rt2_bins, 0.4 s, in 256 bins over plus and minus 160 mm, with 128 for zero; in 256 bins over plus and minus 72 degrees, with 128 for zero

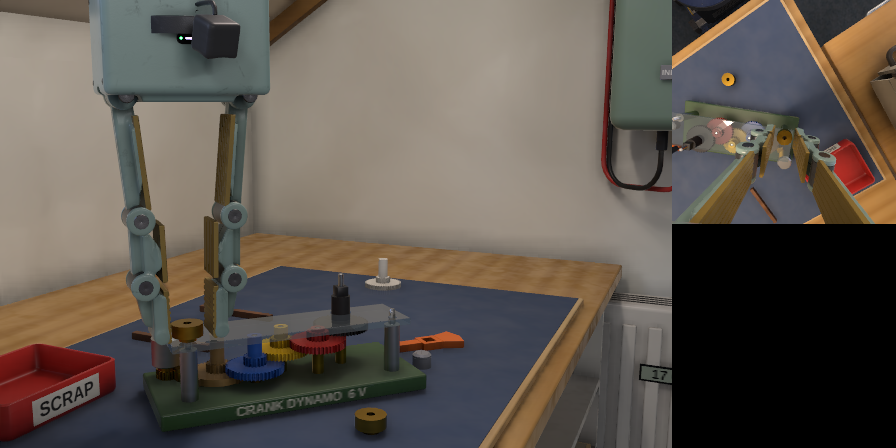R 928 -29 102, 0 0 -100, 65 76 0, 32. Camera 570 426 259, 44 -88 -16, -89 -45 0

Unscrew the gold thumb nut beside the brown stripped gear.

0 128 128 128 128 128 66 209
